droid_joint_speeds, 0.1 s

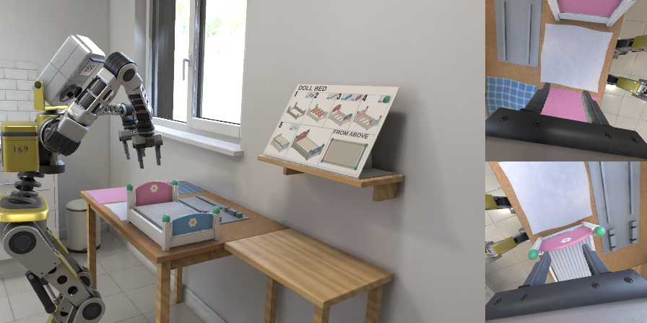R joints 147 13 -139 114 -47 49 -28, 390 -80 232, 14 0 -99, 99 1 14, 61. L joints 107 47 -94 120 -81 82 -17, 392 131 232, 14 -14 -98, -99 -1 -14, 60. Torso joints 366. Base. Camera -115 -1625 547, 51 84 -18, 86 -51 6

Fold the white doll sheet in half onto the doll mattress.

[0.00, 0.00, 0.00, 0.00, 0.00, 0.00, 0.00, 0.45, 0.00, 0.00, 0.00, 0.00, 0.00, 0.00, 0.00, 0.45, 0.000, 0.024, -0.007, -0.39]
